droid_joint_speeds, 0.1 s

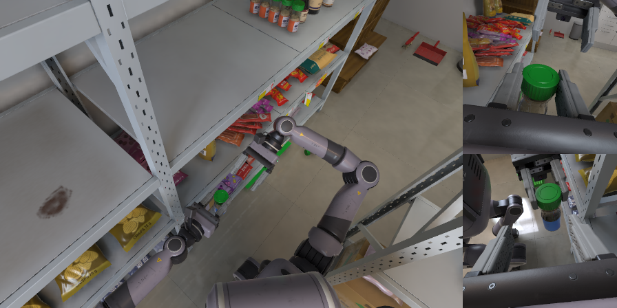R joints -8 105 28 102 -18 82 -66, 350 -291 276, 2 84 -54, 100 -2 0, 75. L joints 106 11 -97 103 20 -6 -94, 372 -205 244, 9 -99 -14, -100 -9 0, 44. Torso joints 9. Camera 162 53 1023, 32 -44 -84, -75 -65 6

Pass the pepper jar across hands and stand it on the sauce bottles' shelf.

[-0.01, 0.00, 0.00, 0.00, 0.00, 0.00, -0.01, 0.20, 0.08, 0.02, -0.03, 0.01, 0.02, 0.11, 0.04, 0.63, 0.000]
